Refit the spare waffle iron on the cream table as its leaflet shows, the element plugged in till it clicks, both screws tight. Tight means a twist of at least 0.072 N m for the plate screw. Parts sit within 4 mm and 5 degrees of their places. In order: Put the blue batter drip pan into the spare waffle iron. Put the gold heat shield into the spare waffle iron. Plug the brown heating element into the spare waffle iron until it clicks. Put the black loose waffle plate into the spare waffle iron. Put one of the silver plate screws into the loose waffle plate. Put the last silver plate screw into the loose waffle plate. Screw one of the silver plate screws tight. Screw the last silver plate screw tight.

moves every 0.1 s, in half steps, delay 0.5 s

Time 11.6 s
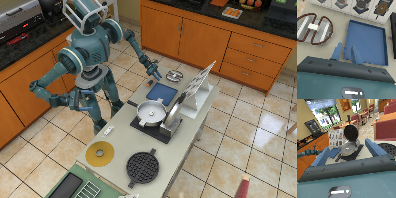C547 R416749479599506511510512401110e311768525 L525821605566565463451500413030e455770692

L504542497500500502500
L502534498
L500526500
L498514500e489510493
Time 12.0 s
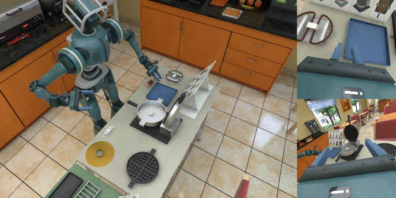C547 R416749479599506511510512401110e311768525 L526824605566565463451500413030e456771691

hold
hold
hold
L500500500500500500470
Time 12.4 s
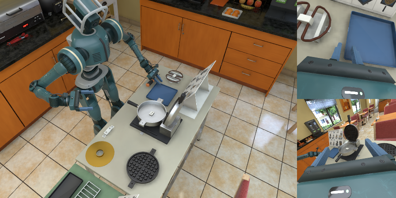C547 R416749479599506511510512401110e311768525 L527833604565566463450500413030e455775688

hold
hold
hold
hold
hold
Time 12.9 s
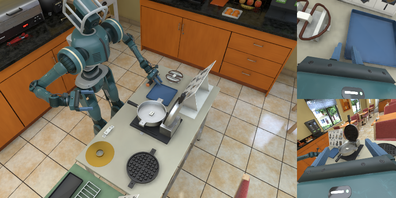C547 R416749479599506511510512401110e311768525 L527834604565566463451500413030e453776687

hold
L502500500e517488506
Le536474511
Le542468511
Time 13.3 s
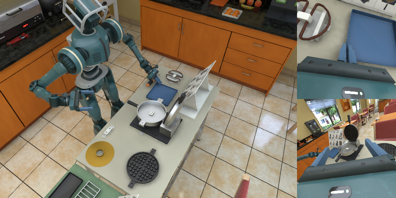C547 R416749479599506511510512401110e311768525 L527834604565566463451500413003e453776687

Le541468509
L502500502500500498500e541468507
L498492500e533470506
L487470494496500501500
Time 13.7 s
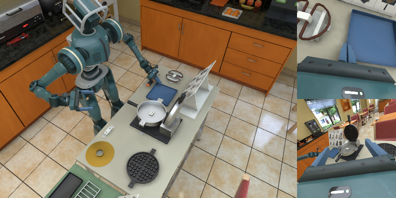C547 R416749479599506511510512401110e311768525 L527834604565566463451500413002e455775687

L471456480494502501500
L453456464494502501500
L437468448494502501500
L425486437
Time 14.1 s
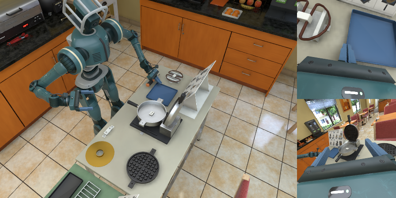C547 R416749479599506511510512401110e311768525 L527834604565566463451499413002e464768689

L419498434
L416500432498502498500
L418500432498504500500
L422502430496504501500
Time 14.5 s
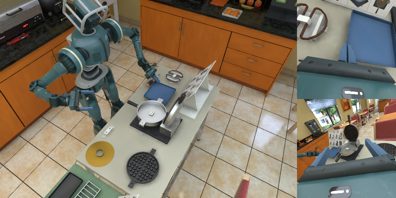C547 R416749479599506511510512401110e311768525 L520827600564566461450498413003e466765690

L426504425
L429504423
L437502424496502501500e456548427
L448502430e465538432
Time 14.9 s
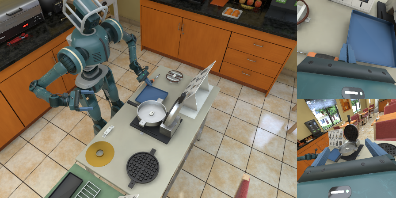C547 R416749479599506511510512401110e311768525 L503825586564565460449497414003e459778683

L460502441e490524441
L470500456e514512452
L480500470e518506467
L490500485e510502485
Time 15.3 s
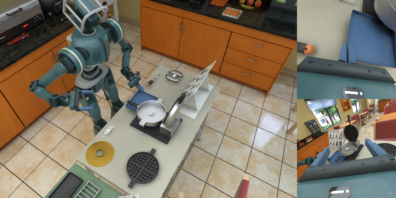C547 R416749479599506511510512401110e311768525 L487826570564565459448496415003e450790669

Le503498496
hold
hold
L511508492
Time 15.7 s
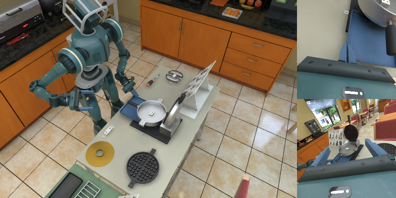C547 R416749479599506511510512401110e311768525 L478826557563565458448496415003e447796656

L526516484
L543512474
L556506466500498500500
L565506461
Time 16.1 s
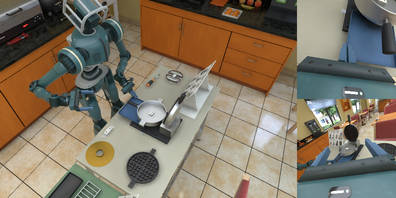C547 R416749479599506511510512401110e311768524 L476826555563565458447496415003e449797654

L571500458
L565498461
L558498466
L547500474500500498500
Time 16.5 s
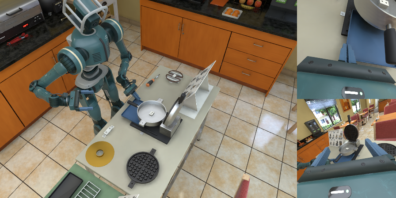C547 R416749479599506511510512401110e311768524 L483829551563565457447496415003e451797651

L534500481
L524500487502500498500
L521502489
L519502489502500498500
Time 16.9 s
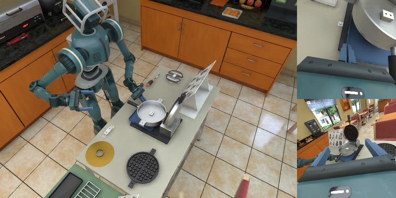C547 R416749479599506511510512401110e311768524 L497829542563565458448496415003e459796642

L515502492
L510502497
hold
hold
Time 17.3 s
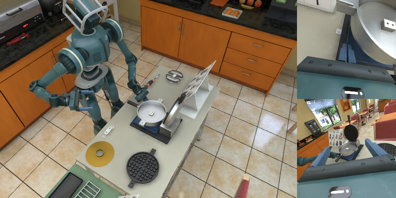C547 R416749479599506511510512401110e311768524 L504829537564565459448497415002e463795636

L500500500498500500500
hold
hold
hold
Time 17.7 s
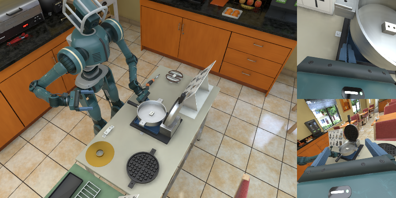C547 R416749479599506511510512401110e311768525 L506830536564565459447498415002e464794634

L500500500498500500500
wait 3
R502496498500502498468 L500500500500500500513
R508476483498506484500
R516454466496512468500 L498498502502500500500
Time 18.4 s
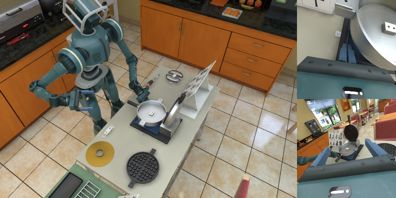C547 R416749479599506511510512401110e311768525 L506830536563565458447497415002e464794635

R518438441495524458500 L487486512504498497500
R518432421496534452500 L479470527
R512444395502546457500 L495460551500500500500
R510468378510554466500 L517458568
R507502388516552484500 L530466573
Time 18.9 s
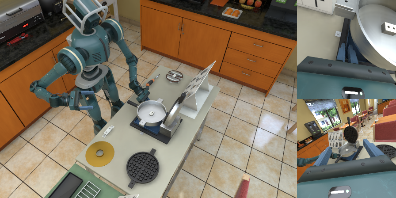C547 R417747477600502508508510401095e313770524 L506830536563565458447497415015e464794635

R504532407522546501500 L533474570500500502500
R499546419525540509500 L535480568
R500554437526532515500e412352413 L537488564502500502500
R500566456527526521500e436344412 L538496558
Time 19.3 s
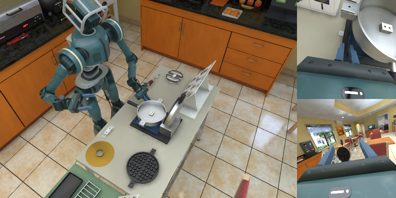C547 R421734460594470484486509401078e326783522 L504824542564565460448498415015e464794640

R499576462530526526500e469362419 L538500558503500504500
R498588468532526532500e495388428 L543502565503498506500
R493610479538524543500e512414438 L553504578505498505500
R485628492541520553500e518448453 L560504589504500503500
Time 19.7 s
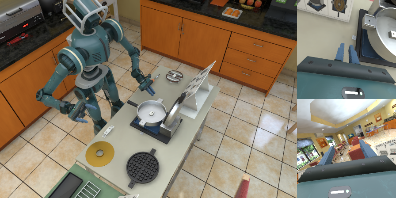C547 R422738439581472449454523414078e320774511 L511818558563566459448498415015e469789656

R480630515544512559500e518474467 L563502595504500503500
R472626534544504561500e519484473 L561502595505500505500
R464624551545498563500e521488473 L563504597505500507500
R463624557542494561500e528494468 L566504600505500507500
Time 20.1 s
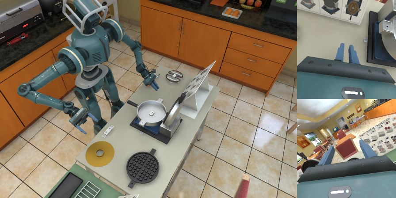C547 R422754430572499431434530431078e312745494 L520817572562568461448498415015e472781668

R483618543532494544500e541506460 L565502598505500505500
R506612517520496526500e561490442 L561504593505500505500
R516590500510498513500e577456429 L550504574
R515564492e593422427 L538502556503500504500
